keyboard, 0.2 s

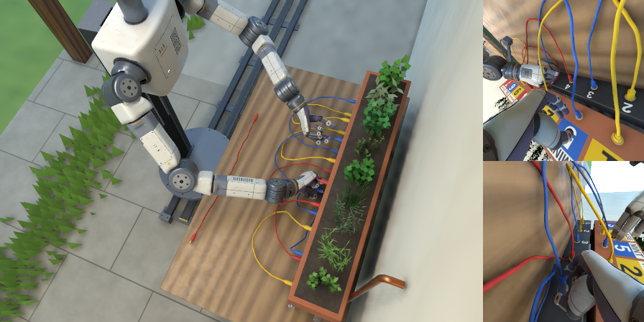R 155 1390 516, 71 64 -29, 38 0 93, 3, tips 19 34 107, 18 58 109, 6 45 63, -10 43 56, -21 42 51. L 195 1252 693, 95 16 -28, 32 -55 77, 27, tips 15 -26 124, 24 -68 125, 6 -68 125, -10 -40 66, -21 -39 59. Base. Camera 1422, -9 90 42, 99 10 0

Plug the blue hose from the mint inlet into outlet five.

R> d3 r1 s1 x3 little 0 0 -1
